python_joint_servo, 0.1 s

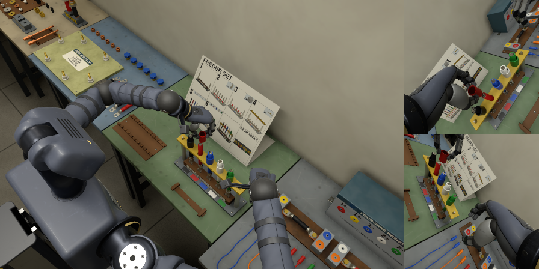R joints 102 73 -100 122 83 -53 18, 481 -240 1052, 0 0 -100, 82 57 0, 50, tips 15 14 124, 24 79 125, 7 79 125, -10 40 66, -21 39 59. L joints 70 29 -63 114 51 -89 48, 516 31 1059, 0 0 -100, -91 42 0, 20, tips 15 -29 124, 24 -64 125, 6 -64 125, -10 -43 56, -22 -42 51. Torso joints 729. Base. Camera 11 -491 2027, 42 43 -80, 72 -69 0
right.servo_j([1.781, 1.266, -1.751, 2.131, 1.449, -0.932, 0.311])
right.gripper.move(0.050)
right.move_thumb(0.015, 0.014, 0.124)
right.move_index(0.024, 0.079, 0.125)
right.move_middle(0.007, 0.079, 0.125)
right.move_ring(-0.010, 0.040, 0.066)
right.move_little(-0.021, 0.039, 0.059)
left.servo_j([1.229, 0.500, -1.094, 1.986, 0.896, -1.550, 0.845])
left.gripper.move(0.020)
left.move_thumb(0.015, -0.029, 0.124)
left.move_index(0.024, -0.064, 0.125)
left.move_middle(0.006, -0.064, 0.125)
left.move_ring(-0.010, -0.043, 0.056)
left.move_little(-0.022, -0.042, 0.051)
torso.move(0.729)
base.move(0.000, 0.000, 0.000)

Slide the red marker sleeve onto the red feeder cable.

right.move_index(0.024, 0.080, 0.125)
left.servo_j([1.223, 0.505, -1.089, 1.995, 0.899, -1.548, 0.851])
left.gripper.move(0.005)
left.move_thumb(0.016, -0.043, 0.120)
left.move_index(0.023, -0.058, 0.123)
left.move_middle(0.006, -0.058, 0.122)
left.move_ring(-0.010, -0.042, 0.056)
left.move_little(-0.021, -0.041, 0.052)
